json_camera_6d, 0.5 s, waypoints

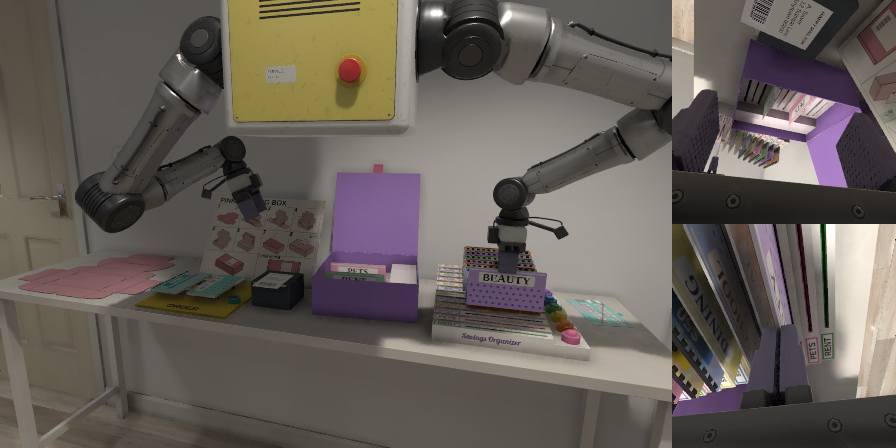R 398 101 910, -1 98 20, -28 19 -94, 1. L -223 -36 1079, 39 91 17, 3 -20 98, 94. Base. Camera 1253, 0 -98 -20
{"right": {"position": [0.398, 0.101, 0.910], "rotation": [0.959, 0.063, -0.276, -0.283, 0.186, -0.941], "gripper": 0.001}, "left": {"position": [-0.223, -0.036, 1.079], "rotation": [-0.922, 0.374, 0.099, 0.026, -0.196, 0.980], "gripper": 0.094}, "base": [0.000, 0.000, 0.000]}

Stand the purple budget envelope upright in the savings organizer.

{"right": {"position": [0.398, 0.118, 0.913], "rotation": [0.962, 0.059, -0.268, -0.274, 0.185, -0.944], "gripper": 0.000}, "left": {"position": [-0.222, -0.035, 1.080], "rotation": [-0.922, 0.374, 0.099, 0.026, -0.196, 0.980], "gripper": 0.094}, "base": [0.000, 0.000, 0.000]}
